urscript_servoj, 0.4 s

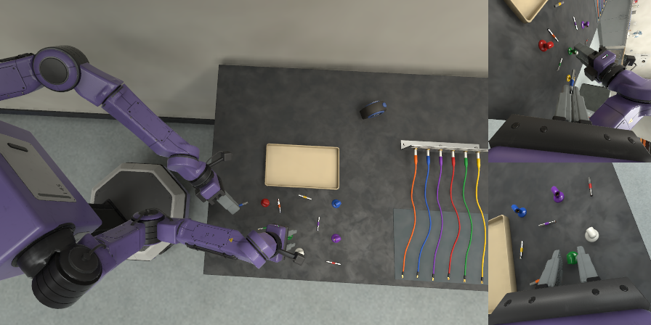R joints 18 -7 -134 109 -42 102 -31, 471 -539 41, 45 -30 -84, -75 -64 -16, 30. L joints 96 -22 59 68 138 6 43, 402 -356 114, 5 -84 -54, -21 -54 82, 5. Torso joints 750. Camera 420 -393 1009, 10 13 -99, 75 -67 -1
servoj([0.3146, -0.1169, -2.3410, 1.9063, -0.7266, 1.7843, -0.5332]) # right
rq_move(175) # right
servoj([1.6713, -0.3881, 1.0250, 1.1790, 2.4052, 0.1051, 0.7564]) # left
rq_move(242) # left
set_torso([0.750])

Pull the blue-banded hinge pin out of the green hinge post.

servoj([0.2696, 0.0134, -2.2979, 2.0261, -0.5758, 2.2761, -0.7949]) # right
rq_move(213) # right
rq_move(255) # left
